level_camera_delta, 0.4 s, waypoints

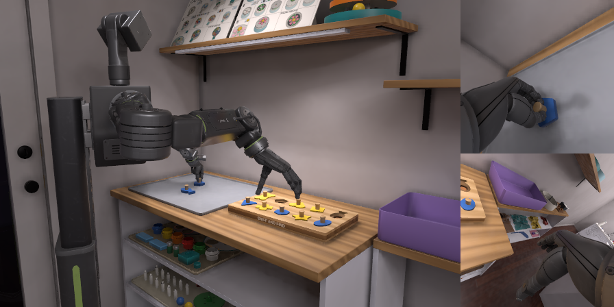R 119 262 890, 0 100 1, 98 0 -20, 81, tips 13 -10 103, 18 89 104, 3 90 105, -11 90 102, -24 88 86. L -162 449 1763, 0 100 0, -26 0 -97, 10, tips 12 -28 103, 19 -51 105, 5 -52 104, -8 -34 50, -18 -33 45. Base. Camera 480, 0 18 98, 100 1 0

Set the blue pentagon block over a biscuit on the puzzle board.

R500500500 L501481498500500500490t501495498i499503499m500502499r500499497l500499498 B500500500
